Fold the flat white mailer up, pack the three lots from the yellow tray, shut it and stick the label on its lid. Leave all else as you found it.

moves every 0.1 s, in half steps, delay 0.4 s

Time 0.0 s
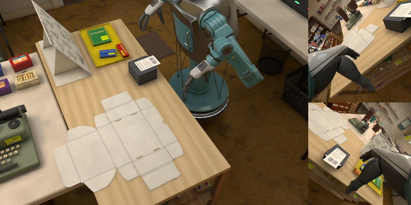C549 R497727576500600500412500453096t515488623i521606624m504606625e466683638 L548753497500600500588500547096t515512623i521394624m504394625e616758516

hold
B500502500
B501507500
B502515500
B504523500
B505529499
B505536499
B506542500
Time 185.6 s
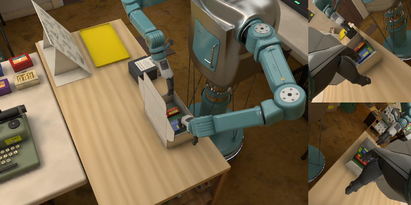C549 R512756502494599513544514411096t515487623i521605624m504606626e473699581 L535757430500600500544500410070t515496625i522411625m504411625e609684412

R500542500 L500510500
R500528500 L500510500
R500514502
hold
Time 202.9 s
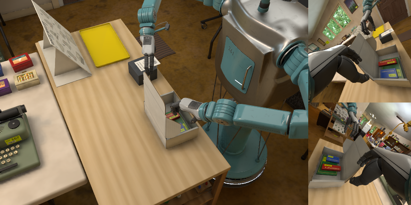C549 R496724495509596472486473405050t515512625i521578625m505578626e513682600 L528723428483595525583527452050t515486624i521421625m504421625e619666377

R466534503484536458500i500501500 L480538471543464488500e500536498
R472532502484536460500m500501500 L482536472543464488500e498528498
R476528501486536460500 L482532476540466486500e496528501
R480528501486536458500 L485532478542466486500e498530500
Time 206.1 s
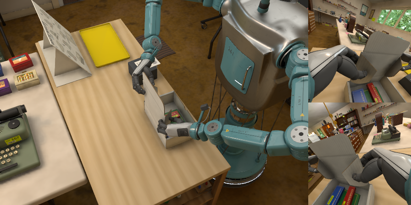C549 R492740477538550422410501457023t515527624i521565625m504565625e506680586 L512740435464550579591498542024t515473625i521434625m504434625e611690378

R503500490t501505499 L495500509t501495499
R503500490t501505499i500497500m500498500 L495500509t501494499i500503499
R503500490t501505499i500497500 L495500509t502494499m500502500
R503500490t502505499i500496499m500498499 L493500509t502495499i500504499
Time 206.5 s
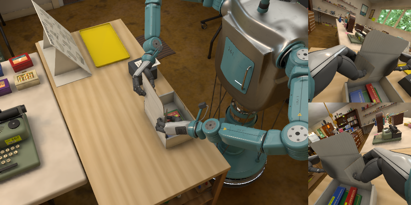C549 R493741475538550422410501457020t515530623i521565624m504565624e504679583 L510740437464550579591498542020t515470623i521435625m504435624e609690379

Rt502506499i500495499m500497500 Lt502495499i500505499m500502500
Rt502506499i500494499m500497500 Lt502495499i500505499m500503499
Rt501507499i500494499m500497500 Lt502494498i500505499
Rt501508498i500494498m500497499 Lt502493498i500505499m500503499
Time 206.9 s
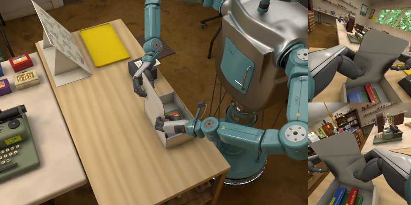C549 R493741473538550422410501457014t515533623i521563625m504563624e504679581 L509740439464550579590498543014t514465622i521436624m504436624e608691379

Rt501506499i500496499 Lt502492498i500505499
Rt500498501i500500501m500500501 Lt501500501i500500501m500500501
Rt500497501i500501501 Lt500502501
Lm500500501
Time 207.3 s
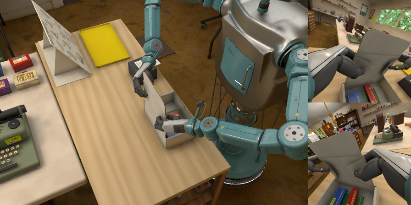C549 R493741473538550422410501457007t515537622i521559624m504560624e504679580 L509740439464550579591498542008t515462622i521440624m504439624e607691380

Rt501500500i500499500m500499500 Lt500502501i500499500
hold
Rt501501500i500499500
Rt501500500 Lt501499500i500501500
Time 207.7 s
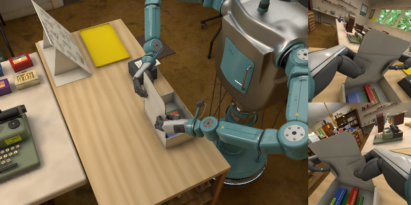C549 R493741473538550422410501457009t515535623i521559625m504560625e504679580 L509740439464550579591498543009t515463623i521440625m504439625e607691380

R502500500 L500500500t501499500i500501500
R501500506t500501500i500499500m500499500 L505500495t500499500i500501500
R500500514t500500499i500501500m500501500 L511500492t500501500i500499500m500499500
R501500518t500499500i500501500m500501500 L515500490i500498500m500499500
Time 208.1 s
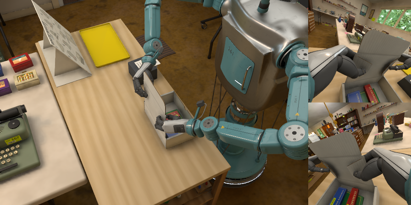C549 R493741473538550422410501457010t515534624i521559625m504560625e504679580 L509740439464550579591498542011t515466624i521439625m504439625e607691380

R499500520t500499500i500502500m500502500 L514500486t500501500i500498500m500498500
R490500528t500499500i500502500m500502500 L516500473t500501500i500498500m500498500
R481500535t500496500i500505499m500506499 L517500463t500506500i500494500m500495500
R476500542t501488500i500512499m500511499 L518500457t501513499i500487500m500488499
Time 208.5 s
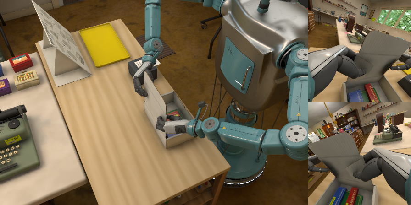C549 R493741474538550422410501457014t515532624i521561626m504561626e504679582 L510740438464550579591498542015t515468624i521438625m504438625e608691379

R474500542t501483500i500514500m500513500 L518500455t501516499i500486500m500487499
R472500543t500489500i500510500m500509500 L517502451t500510500i500492500m500492500
R472500543t500496500i500504500 L515502451t500504500i500498500
R480500529 L510500468
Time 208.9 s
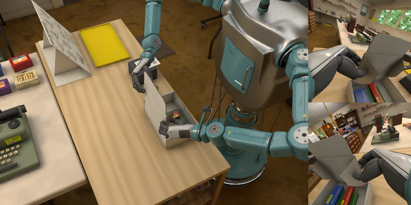C549 R491741481538550422410501457022t514528624i521565625m504566625e506680588 L514740432464550579590499543024t514472624i521433625m504433626e614690378

R494500511
L500500498
hold
hold
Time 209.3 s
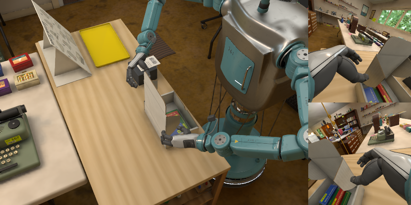C549 R485741490538551422410501457047t515516624i521577625m504577625e512687598 L517740422464550579590498543047t515484624i521422625m504422625e620689377

hold
hold
hold
R500498498
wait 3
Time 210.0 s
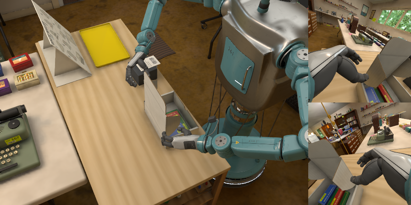C549 R485741490538550422410501457046t515516624i521577625m504577625e513689600 L517740422464550579591498542047t515484624i521423625m504423625e620689377

R502490498t500506500i500495500m500494500 L514512510494508513500
R503478493i500490500m500490500 L527524518487516524500
R503470492t500505500i500496500m500495500 L532528513484520529500
R501470492502500500500t500504500i500496500m500495500 L526524510484520529500
R499472492t500504500i500497500 L522524511486520528500
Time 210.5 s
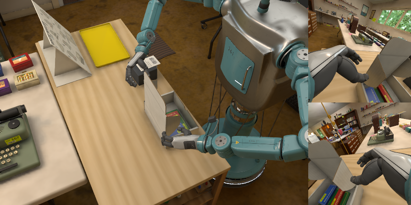C549 R485740490538550422410501457046t515516624i521577625m504577625e513689600 L517740422464550579591498542047t515484624i521423625m504423625e620689377

R501472492502500500500 L520522511486520530500
R503472492t500504499m500498499 L520522511486520530500
R501472492t501512497i499493498m500496498 L520522511484520529500
R501472492502498500500t500502500i500499500m500499500 L518522512484520529500
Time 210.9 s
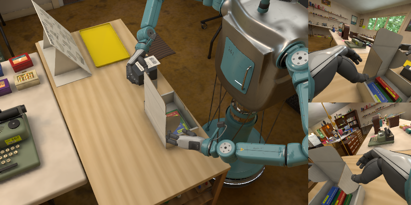C549 R485735489538551422410501457033t515522624i521571625m504570625e511681598 L523745425465551578594520529047t515484624i521423625m504423625e628703379

R501472492t500506499i500496499m500498500 L520522511486520528500
R503472492502500502500t499495502i500503501m500502501 L520522511486520528500
R503472492i500503501 L520522511486520528500
R501472492502500500500 L518522512484520529500
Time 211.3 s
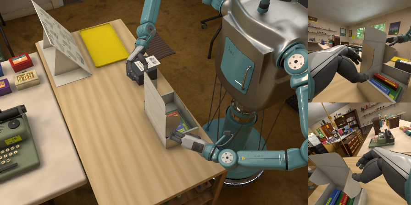C549 R485729487537551423410502457022t516529623i521566625m504566624e510674596 L527750427465552578590543511047t515484624i521423625m504423625e632713383

R501474494 L518520512484520529500
R501472492t500499500m500501500 L518520512486520526500
R501472492502500500500 L518520514486520526500
R503472492 L518518514484520529500
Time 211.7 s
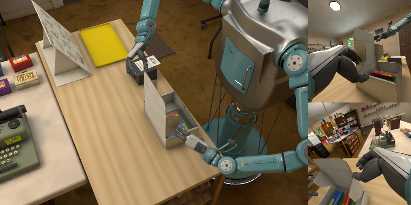C549 R486723485537553424410502457022t515529624i521566625m504566625e510666593 L532755429465553577578562493047t515484624i521423625m504423625e631719387

R503472492 L518518512484520529500
R501472492 L516518512484522529500
R501472492502500502500 L514518514484522529500
R501472492 L514516516486520526500
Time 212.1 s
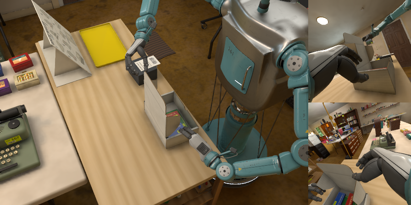C549 R486717484538553424410503457025t515527625i521567625m504567625e511660592 L536759432465554576561575475047t515484624i521423625m504423625e629724390

R501474494502500500500 L514514514485518524500
R501484496 L509510509490512516500
R500494498
hold
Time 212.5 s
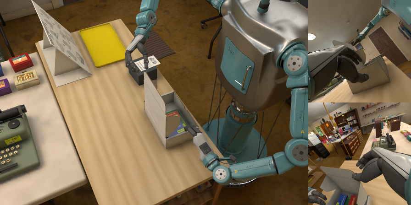C549 R486711482538554425410503457026t515527625i521567625m504568625e512654590 L539763434464555575538582458047t515484624i521423625m504423625e625727392

hold
R511516480 L500512500
R521532461500500498500 L500522500500502500500
R524536454 L500524500
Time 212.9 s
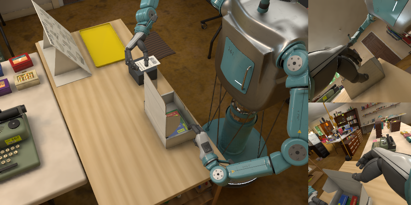C549 R487707481538554425410504457026t515527625i521567625m504568625e513651588 L541765436464556575524583450047t515484624i521423625m504423625e624728393

R522532458 L498520500
R515520476 L500514502
Li500503500m500503500
Li500505500m500504500
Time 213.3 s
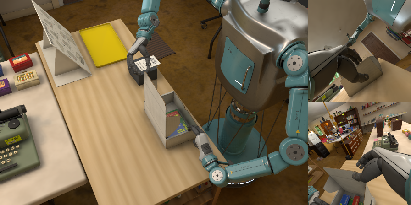C549 R489711475538554425410504457026t515527625i521567625m504568625e511650583 L541768436465556575524583450047t515484624i521422625m504422625e622729394

R500500500 Lm500505499
Rt500504500i500497500m500498500 Li500506500m500506499
Rt500506500i500495500m500495500 Li500507500
Ri500494500 Lm500507500
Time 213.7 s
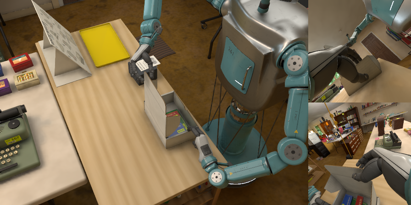C549 R492715471538554425410504457026t515527625i521567625m504568625e509649576 L541769436464555576523584450050t515484624i521419625m504419625e621730395

Rt500505500i500494500m500495500 Li500507500
Rt500505500i500494500m500495500 Li500508500m500507500
Rt500505500i500494500m500495500 Lm500507499
Rt500505500i500494500m500495500 Lm500507499
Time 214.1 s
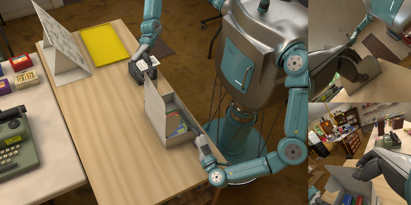C549 R492715471538554425410504457020t515530625i521565626m504565625e509649575 L541769436464555576523584450049t515484624i521420625m504420625e621730395

Rt500505500i500494500m500495500 Li499508499m500507499
Rt500506500i500495500m500495500 Lm500507499
Rt500501499i500498499m500495500 Lm500508499
Rt500505498i500495498m500499499 Li500508499
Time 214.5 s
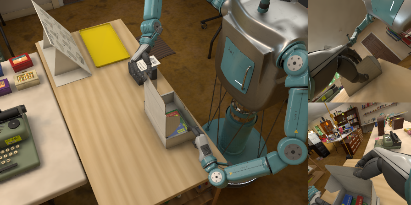C549 R492715471538554425410504457006t515536625i521557626m504558625e509649575 L541769436464555576523584450048t515484624i521421626m504421626e621730395

Rt501512496i499492497m500498498
Rt502519493i499491496m500497497
Rt502521492 Li500508499
Rt502520493m500498499
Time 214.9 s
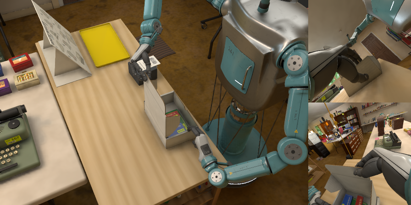C549 R492715471538554425410504457000t515538625i521552626m504553626e509649576 L541769437464555576523584450047t515484624i521422626m504422626e621730395

Rt502519493
hold
hold
hold
Lm500507498
R496502499
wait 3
R494504499494500515500
R489508496488500528500
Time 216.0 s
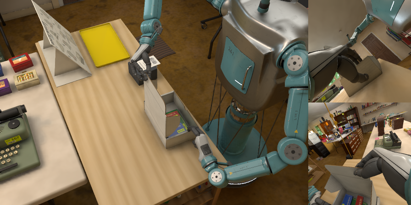C549 R492715471538554425410504457000t515538625i521550625m504552624e509649575 L541769437464554576523584451046t515484624i521423625m504423625e621730395

R489510494485500535500e486536504
R491512495483500535500e482560517 Lm501506499
R493514495483500535500e483568521 Li500508499
R497516496483500535500e487572522
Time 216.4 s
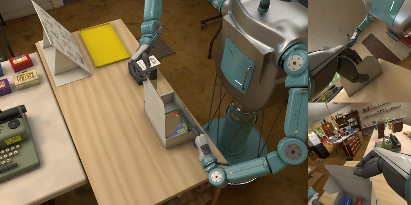C549 R491715471534554423410496457000t515538625i521551626m504552624e509650575 L541769437464554576523584450046t515484624i521423625m504423625e621730395

R508518503485500535500e491576524 Lm500506500
R519520507485500535500t498519493i499489495e496578527
R526524510483500535500e498580527
R524526509483500535500e501580520
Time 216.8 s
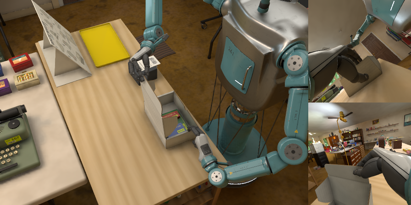C549 R488715470520551417414469460000t517538625i521552626m504551623e506659578 L541769437464555576523584450046t515484624i521423625m505423625e621730395

R524524509483500535500t499517494i499487495e504572514 Li500507499
R526522510483500535500m500497499e507568509
R524522509483500535500
R519522507485500535500 Lm500506499
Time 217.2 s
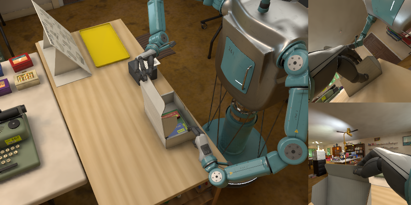C549 R492717471508545411425443465000t518540625i521553626m504552624e505674584 L541769437464554576523584451047t515484624i521423625m504423626e621730395

R513522504485500535500
R506524501483500535500
R502526500483500535500 Li499507499
R502526498485498535500
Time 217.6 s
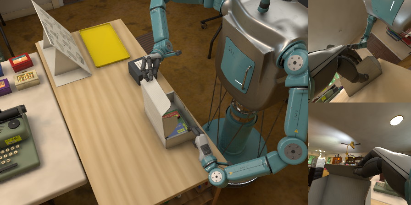C549 R497719474497534406443422473000t518540625i522552626m504552624e506687587 L541769437464555576523584450047t515484624i521423625m504423626e621730395

R500528498485498535500e497530464
R497528496483500533500e498532460
R495528497483500535500e500534460
R497528496485500533500
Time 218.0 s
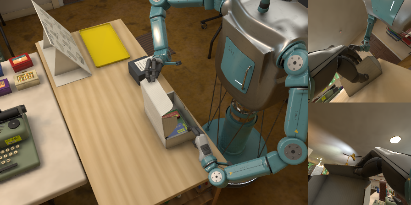C549 R498722474490521403465408484000t518540625i522552626m504552624e506695583 L541769437464555576523584450046t515484624i521423625m504423625e621730395

R497520496491500520500 Lm500506499
Rt501517493i498490495m501495497
Li500507500
hold
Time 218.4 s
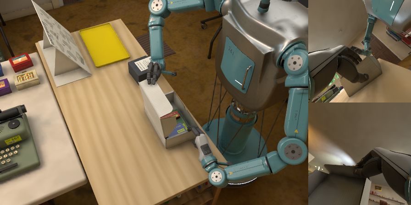C549 R498726474487506401490401496000t517539625i522552626m504553624e506701576 L541769437464555576523584450046t515484624i521423625m504423625e621730395

hold
Lm500506498
Li500508499
hold
Lm500506499
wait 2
R495496497508500487500t501509497i499495498m500497499
R493488497514500474500t501500500i500501500m500499500 Lm500506500
R495482497516500469500t500499500m500501500 Li500508499
R495482497515500467500t500499500i500502501m500502500
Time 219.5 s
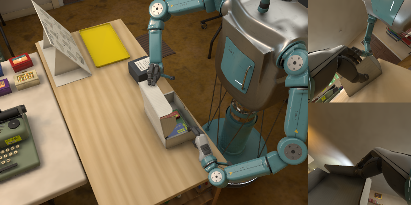C549 R498728474486502401496400499000t517539625i522551626m504553624e506704573 L541769437464555576523584450046t515484624i521423625m504423625e621730395

R493484497517500467500t500499500i500503501m500503500e498466525
R493484495517500467500t500498500i500505501m500503500e497464521
R491484493515500467500t499493499i500513500m500509500
R487484494515500467500t498488499i500518498m500514501
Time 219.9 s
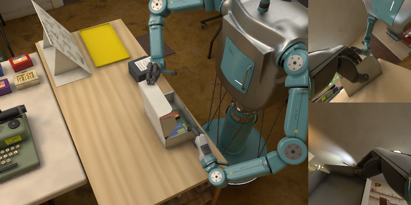C549 R497725474487511401481402491000t518537625i522551626m504553624e506701577 L541769437464555576523584450047t515484624i521423625m504423625e621730395

R485486494515500467500t498484500i500518499m500515501
R487486494515500467500t499486500i500514499m500515501
R485486494516500469500t499492500m500508501
R486486498514500472500m500503500e499464510
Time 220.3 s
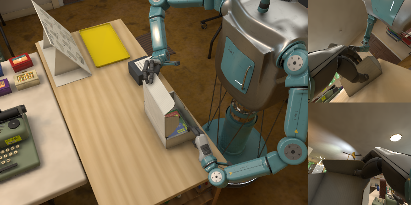C549 R496722473492526404457412480008t517534625i521557627m504558624e506694582 L541769437464554576523584451047t515484624i521423625m504423625e621730395

R491482520510500482500 Lm501506499
R494476545503500493500
R495472561
R496474557 Lm500506499
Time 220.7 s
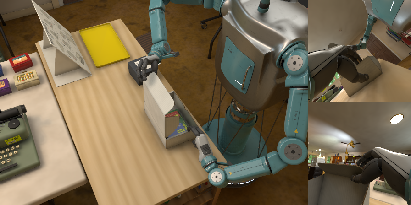C549 R493720472500538407438427471043t515518625i521576626m504576625e506688586 L541769437464554576523584451046t515484624i521423625m504423625e621730395

R499486533
R499496510
hold
hold
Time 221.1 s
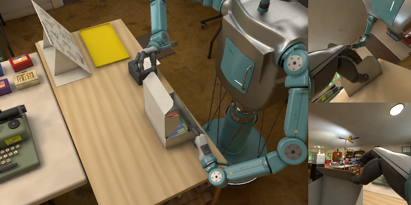C549 R492715480503541409432434468044t515517625i521577626m504576625e510683596 L541769437464554576523584450046t515484624i521423625m505423625e621730395

R495498495508500487500
R493494491514500472500
R494492489517500467500
R494494489517500467500e494450487 Lm499505499
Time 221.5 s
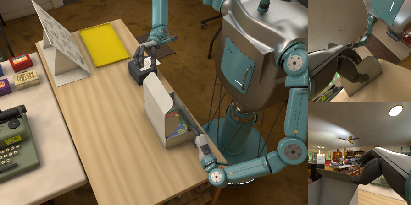C549 R492713485503541409432434468044t515517624i521577626m504576625e513682601 L541769437464554576523584451046t515484624i521423625m504423625e621730395

R494494487517500467500e493446483
R492494487519500465500e493442477
R494498485519500465500
R489500481517500467500
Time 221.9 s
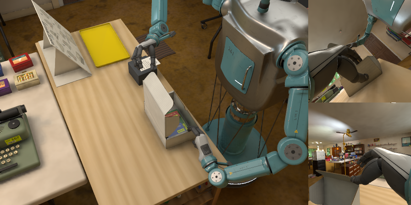C549 R491712483510547412422449463044t515517624i521577626m504576625e513678600 L541769437464554576523584451046t515484624i521423625m504423625e621730395

R489502477517500467500e494430448
R488508475517500467500e495430438 Lm501506499
R490512471519500467500
R490516471519500467500
